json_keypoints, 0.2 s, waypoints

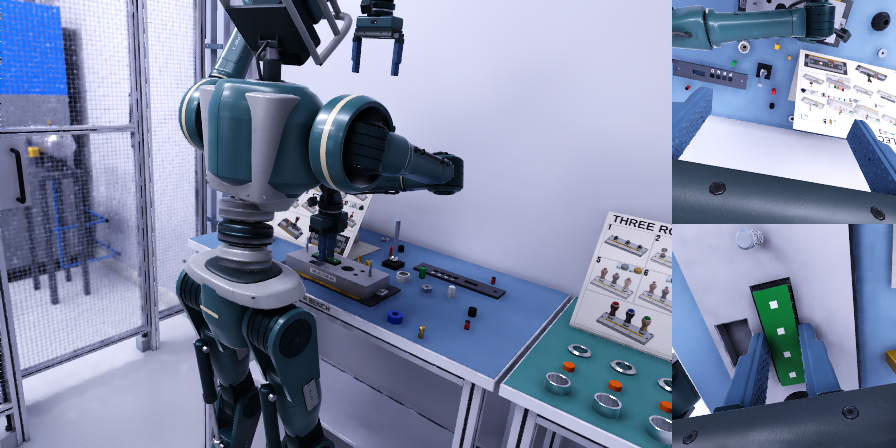R 285 32 57, 0 1 -100, 100 2 0, 25. L 352 -22 556, 0 0 -100, 0 100 0, 110. Base. Camera -655 -759 540, 74 60 -30, 65 -76 8
{"right": {"points": [285.0, 31.3, 176.6, 262.2, 31.4, 56.7, 307.0, 32.3, 56.6]}, "left": {"points": [351.7, -21.4, 675.8, 351.6, 43.5, 555.8, 351.7, -86.5, 555.9]}, "base": [0.0, 0.0, 0.000]}

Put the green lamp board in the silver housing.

{"right": {"points": [284.8, 31.5, 176.2, 259.0, 31.2, 56.2, 309.9, 32.3, 56.1]}, "left": {"points": [351.8, -21.3, 675.8, 351.7, 43.6, 555.7, 351.8, -86.4, 555.9]}, "base": [-0.7, 0.0, 0.000]}
